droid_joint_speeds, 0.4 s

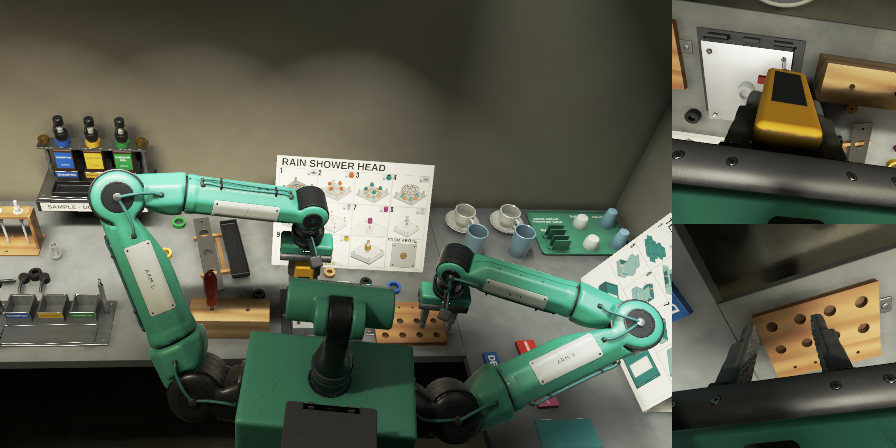R joints 137 63 -112 140 -62 88 -108, 342 -251 115, 1 0 -100, 0 100 0, 50. L joints 147 29 -108 121 140 -80 83, 354 71 220, -1 1 -100, -7 100 1, 42. Torso joints 475. Base. Camera -611 53 1306, 73 -3 -69, 5 -99 9

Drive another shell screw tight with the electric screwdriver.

[0.00, 0.00, 0.00, 0.00, 0.00, 0.00, 0.00, 0.54, 0.00, 0.01, 0.03, -0.02, 0.00, -0.04, 0.03, 0.71, 0.001, 0.000, 0.000, 0.000]
